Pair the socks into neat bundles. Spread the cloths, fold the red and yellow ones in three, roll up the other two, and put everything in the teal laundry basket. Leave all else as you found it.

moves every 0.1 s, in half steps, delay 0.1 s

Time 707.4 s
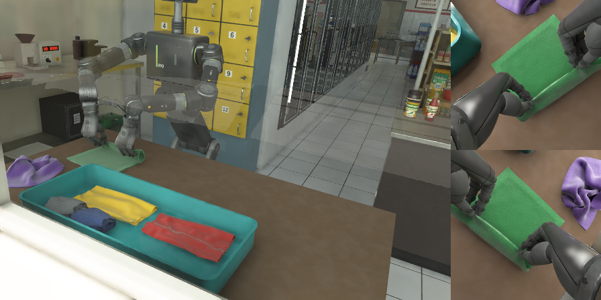C522 R381655619535580549475558423000t516539625i522551626m502548624r487547622l472549609e347590690 L414655601520580556550442565000t515463625i521449626m508451625r488453622l473451610e488595624

R492514487511502495500 L493514486509500494500
R493512488508500496500 L494512491509500494500
R494510491505500496500 L494510494507500497500
R497506498504500498500 L498506496504500498500
R499502502
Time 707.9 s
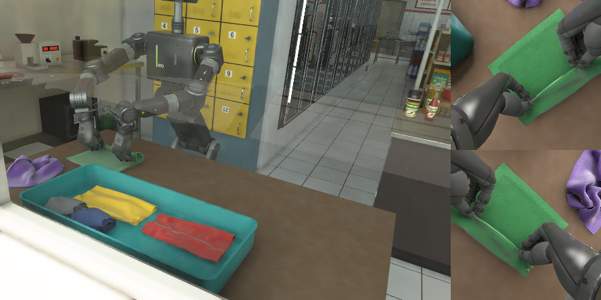C522 R380659616539574555478565428000t516539625i522551626m502548624r487547622l472549609e357591684 L412658598523574563547434559000t515463625i521449626m508451625r488453622l473451610e477595625

hold
L501498503
hold
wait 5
R498494503t503534483i497480491m502495497r500503500l499502500 L500494500t504467484i498519491m497509495r499498500l499497500
R498492503t501513494i499499499m501506500r500511501l498510501 L500492500t501486494i499502498m497496499r499493500l496489501
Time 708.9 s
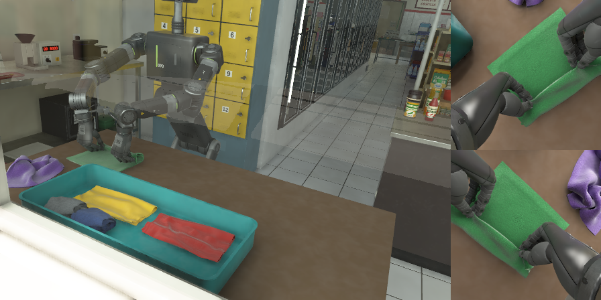C522 R379659615539573556478566428000t516539625i522551626m502548624r487547622l472549609e358591683 L412659597524573564547434559000t515463625i521449626m508451625r488453622l473451610e476595626

R497490501t499489499i499516500m500521502r500520501l499522501 L500492500499500502500t500511500i500483500m498480500r499476500l498480501
R498492499497500501500t499479500i500522500m500525502r500521501l500523500 L498492499496500502500t500520500i500478499m500476500r499475500l501477500
R499490497496500502500t499475501i499521498m502520500r501513499l501514499 L499492497496500502500t501523500i500480499m500479500r501482500l502485499
R497490498495500504500t499486500i500511499m502510499r500509499l501509499 L497490498496500502500t500512500i500488500m500491500r501492499l501492499
R497488498493500503500t500496500m501503499r500506499l501505499 L497488498493500503500t500503500i500496500l501495499
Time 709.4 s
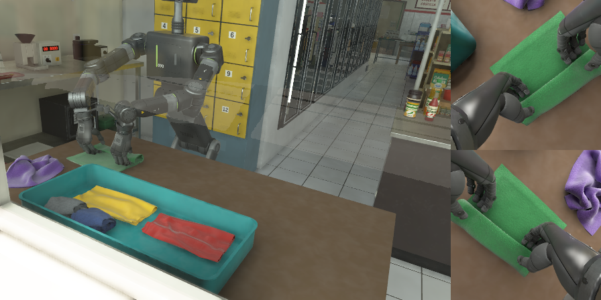C522 R379658615539574555477565428035t515522625i522572626m503572626r487569623l471573610e357590683 L412658596523575563547435560036t515479624i521429625m504427625r487427622l472427610e477594625

R497488498492500504500 L497486498491500503500r500499500
R497484498489500505500i500499500l501501500 L498484496489500505500
R498480499486500507500r500501500e472490510 L499482497488500507500
R498476499482500509500e462484517 L498476499482500509500
R499472502478500511500e458486522 L499472502477500513500
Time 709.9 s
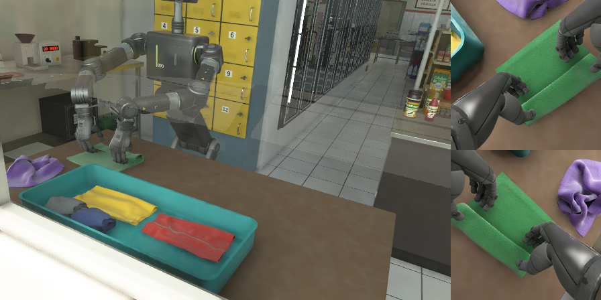C522 R378655613535580548475558422042t515518624i521575625m504575625r487575622l472578609e352589686 L411655595520580556550442564042t515482624i521425625m504425625r487424622l473422609e481594624

R503468507474500514500 L503468507474500514500
R507466512471500514500 L507466512471500514500e560492497
R509470518471500514500 L509470518470500516500e562494498
R509474523470500516500 L510474524470500516500
R513482528470500516500 L513482528471500514500
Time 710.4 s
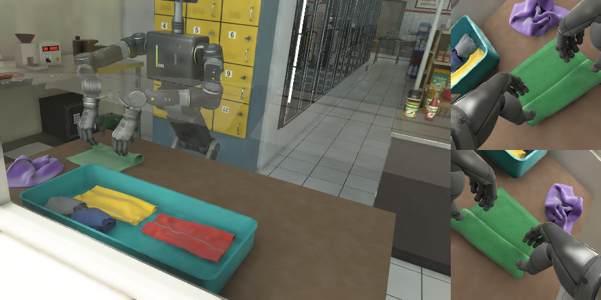C522 R378648614524593528469534411042t515518624i521575625m504575625r487576622l473578609e340585694 L411648595509593535556466576042t515482624i521425625m504425625r487425622l473422609e496592623

R515486532471500514500 L515486532473500515500
R518492534471500514500 L516492533472500517500
R516496533471500514500 L516496533470500516500
R516500530472500513500 L514498529471500514500
R511504527475500512500e489512519 L512502525475502512500
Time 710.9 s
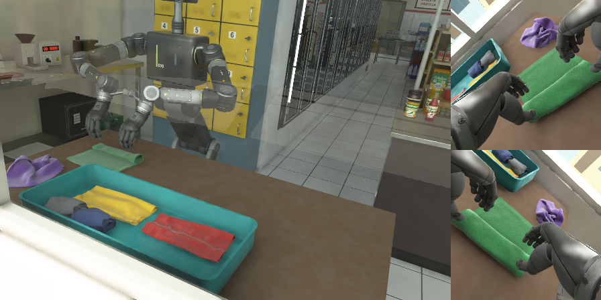C522 R382645620510599501466505406042t515518624i521575625m504575625r487576622l473578609e332587702 L415645602495600509558496581042t515482624i521425625m504425625r487425622l473422609e511595626

R508504520481500511500e494512513 L508504520482502509500
R505502513484500509500e499512509 L504504515487500508500
R504502508 L504502508492500504500
hold
hold
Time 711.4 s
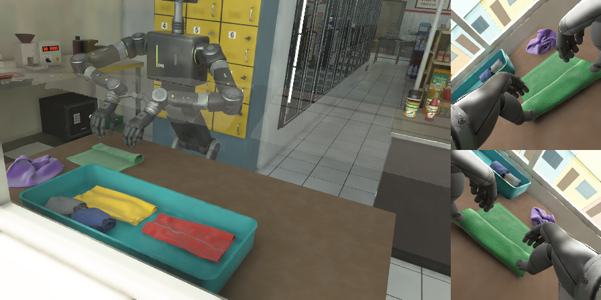C522 R384646624502599485466486407042t515518624i521575625m504575625r487576622l473578609e331590706 L417646606486599493558514580042t515482624i521425625m504425625r487425622l473422609e517599630

L499498502
Rt500497500i500503500m500503500r500503500l500503500 Lt500503500i500497500m500497500r500497500l500497500
R498500499t500492500i500509500m500509500r500509500l500509500 L497502501t500508500i500492500m500492500r500491500l501495500
R497506498503500499500t500487500i500514500m500514500r500514500l500513499 L495506497503498499500t500513500i500487500m500487500r500486500l500487499
R496512495504500498500t500486500i500514500m500514500r500514500l500513498 L494512494504498498500t500511500i500489500m500489500
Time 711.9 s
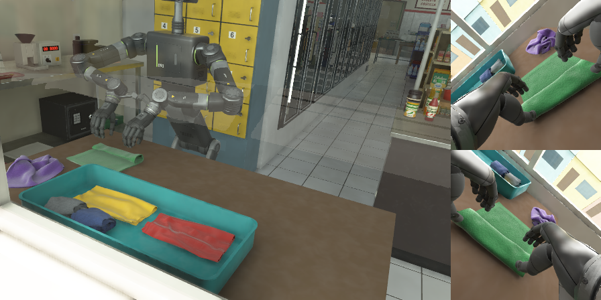C522 R383647623502599485466487407053t515513625i521581625m504581625r487582622l472584609e331590706 L416647605487599493559513580053t515487624i521419625m504419625r487419622l473418609e517599630

R496516492504498498500 L494514491505500496500
R497518493504498498500 L496518492505500496500
R498518496504500498500 L494518494504500498500
R498518499504500498500 L497520498504500498500
R497518501 L498522499
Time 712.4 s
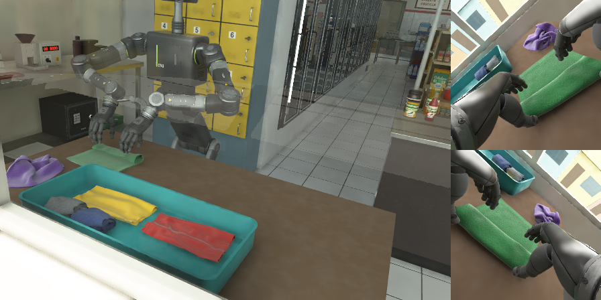C522 R383652622504599489466491406076t515501625i521592625m504593625r487593622l472594607e332591705 L415652603489599498558508581071t515496624i521411625m504410625r487410622l472408608e514600629

R497520501503500499500 L500522500503500499500
R500522500 L500520500
R500520500501500498500 L498518499501500498500e494500498
R499518502501500498500 L498516499501500498500
R497512501501500498500 L500512500
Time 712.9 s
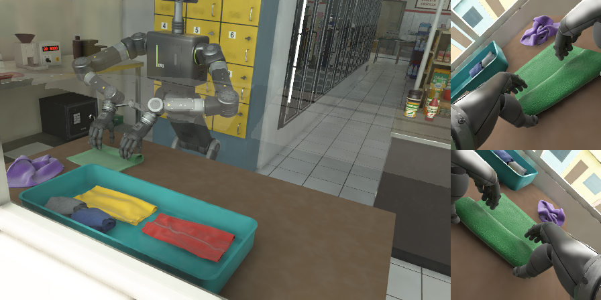C522 R382657621505600492467494406077t515501624i521592625m504593625r487593622l472594607e334594705 L415658602491600500558506581071t515496624i521411625m504410625r487410622l472408608e513602630

R502508501 L501508503
R502502501
R501500503
hold
hold
R499502502 L499504502
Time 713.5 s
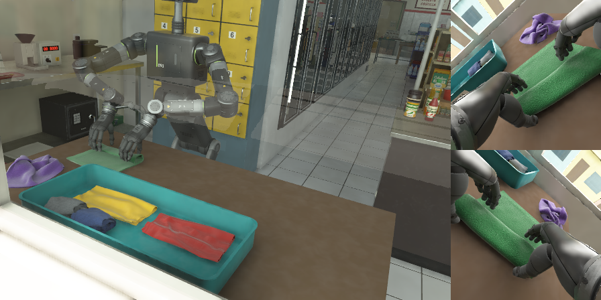C522 R382659621506600492467494406077t515501625i521592625m504593625r487593622l472594607e334595705 L415659602491600500558505581071t515496624i521411625m504410625r487410622l472408608e512602630

R499506502 L501510503
R501510503 L501512503502500501500
R501510503503502499500e503498495 L501510503
hold
R500498500500500500500
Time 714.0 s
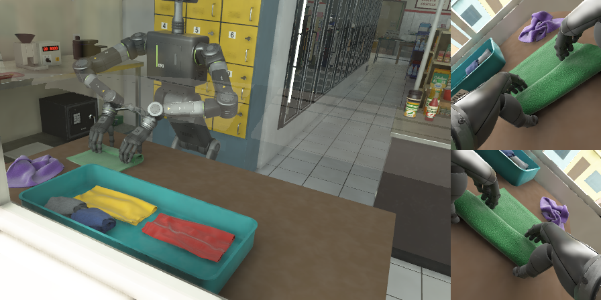C522 R382662622506600493466496406077t515501624i521592625m504593625r487593622l472594607e335596705 L415662603490600501558505581071t515496624i521411625m504410625r487410622l472408608e512603631

L500498500
hold
Rt500502500i500497500m500497500r500498500l500499501 Lt500497500i500503500m500503500r500502500l500506501
R501498506t500508500i500492500m500491500r500492500l500494502 L502498504t500491500i500509500m500508500r500508500l500512501
R503498507t500511500i500488500m500488500r500488500l500489502 L503498507t500488500i500513500m500512500r500512500l500514501
R502498508t500511500i500488500m500488500r500488500l500488501 L503498507t500488500i500512500m500512500r500512500l500512500
R502498508t500510500i500488500m500488500r500488500l500491499 L503496507t500490500i500512500m500512500r500512500l500510500
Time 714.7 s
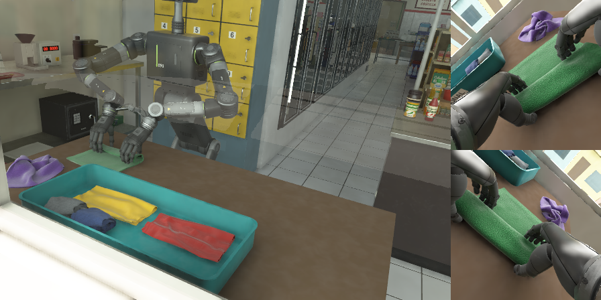C522 R383662622506600493466495406062t515508625i521585625m504585625r487585622l473587610e335595705 L415662603490600501558505581055t515488624i521419625m504418625r487418622l472420609e513603631

R502498508t500510500i500488500m500488500r500488500l500491499 L503496507t500490500i500507500m500511500r500510500l500505500
R503498507t500510500i500495500m500493500r500493500l500491500 L504498508t500492500i500505500m500505500r500506500l500503500
R502498508t500509500i500495500m500495500r500494500l500495500 L504498508t500497500i500504500m500504500r500503500
R503498509t500505499i500495499r500493500l500493500 Li500501500m500501500r500503500l500502500
R503498509t501519495i499486497m500493498r500492500l500493500 L503498507t501488497i500507499m500505499r500506500l500506500
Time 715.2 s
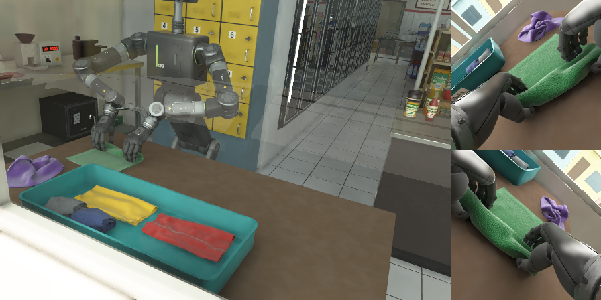C522 R383662623506600493466495406033t515522625i521571626m504570625r487570622l473572609e334596705 L416662604490600501558505581030t515476625i521431625m504431626r487431622l472430609e514603631

R502498508t503530489i499480495m500489497r500493500l500493500 L504498508t502476493i500513497m500508498r500506500l500506500
R502498508t502524491i499485495l500495500 L504498508t502478493r500505500
R502498508t501511496i500490497m500494499r500496500l500495500 L504498505t501491497i500506498r500504500l500504500
R502498508t500504499i500492498m500497500r500496500l500496500 L504498505t500499500i499503499m500502500r500504500l500504500
R502498508t499500501i500494499r500496500l500497500 L506498506t499502501i499502500
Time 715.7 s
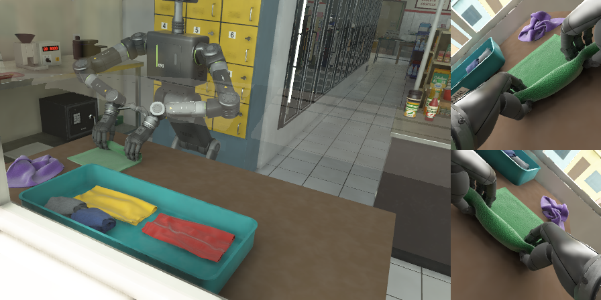C522 R384662625506600493466495406008t517538621i521561624m504562624r487561622l472562609e334596706 L417662605490599501558505581008t516461621i521438624m504438624r487439622l472436609e515603632

R502498508t499499501i500494499m500497500r500496500l500497500 L504498508t499503501i500501500m500501500
R502498508t499498501i500495499m500498500 L504498508t499504501i500501500r500502500l500501500
R500498510t499498501i500496500l500498500 Lt499503501l500501500
Rt499498501r500498499 L504498505t499503501i500500501
R501500506i500497500m500499500l500499500 Lt500503501
